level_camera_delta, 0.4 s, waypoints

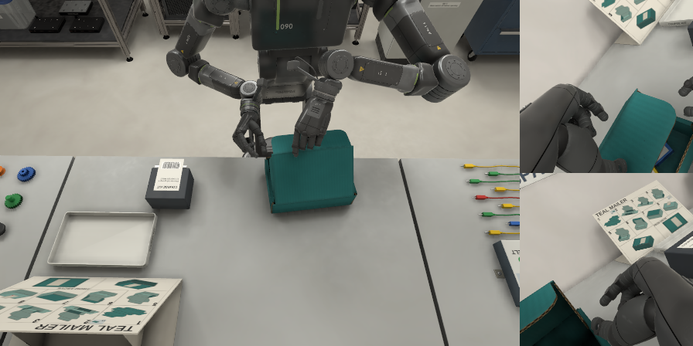R -15 765 530, 52 30 -80, -77 -25 -59, 8, tips 15 30 124, 16 62 126, 6 43 68, -10 40 61, -22 40 55. L 103 690 502, -7 99 -12, 45 14 88, 35, tips 15 -12 125, 15 -81 125, 6 -44 74, -10 -41 66, -22 -39 59. Base. Camera 1740, -1 86 51, 100 2 0

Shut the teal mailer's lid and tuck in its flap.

R467494468505464545498t500501500i500500500m500500503r500500503l501499505 L499500499500500500501t501501499i500500500m500500500r500500499l500500500 B500500500
